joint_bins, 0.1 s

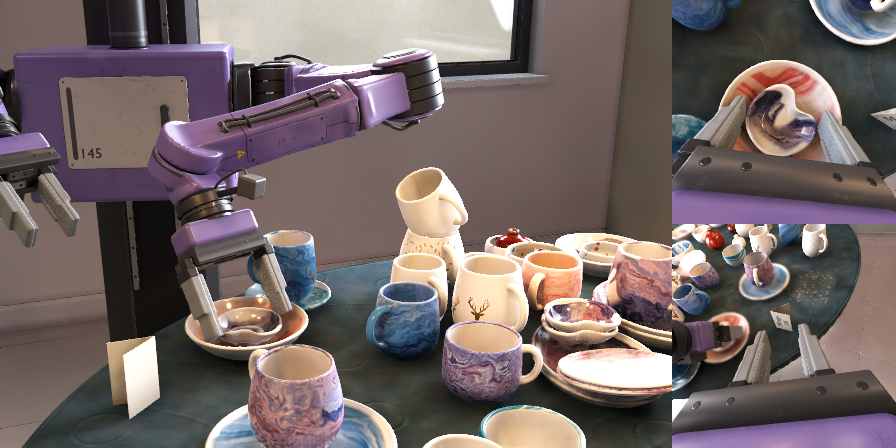R joints 138 32 46 116 51 20 71, 560 -8 170, 63 57 -53, 67 -74 -1, 36. L joints 103 43 73 114 28 109 75, 531 198 41, 44 34 -83, 60 -80 -1, 89. Torso joints 546. Camera 1350 237 414, -95 8 -30, 8 100 0

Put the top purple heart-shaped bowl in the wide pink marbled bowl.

128 128 128 128 128 128 128 207 130 128 129 128 129 129 127 255 128
